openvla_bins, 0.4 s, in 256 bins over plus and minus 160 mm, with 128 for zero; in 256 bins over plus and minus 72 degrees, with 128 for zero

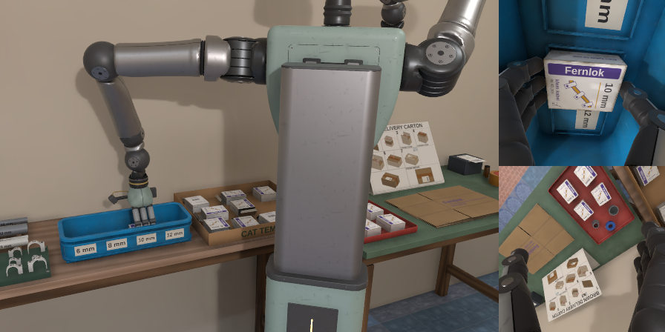R 462 -276 1560, -2 95 30, -98 -8 20, 126, tips 0 -75 145, 23 74 147, 0 74 147, -23 74 147. L -350 201 1492, -2 95 31, -44 -28 85, 87, tips 0 54 145, 23 -51 147, 0 -51 147, -23 -51 147. Base. Camera 1488, 2 -95 -30

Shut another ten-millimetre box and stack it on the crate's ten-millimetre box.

128 128 128 128 128 128 255 128 128 128 128 128 128 128 128 128 128 128 128 128 115 125 128 128 128 176 128 128 128 128 128 128 128 128 128 128 128 128 128 128 128
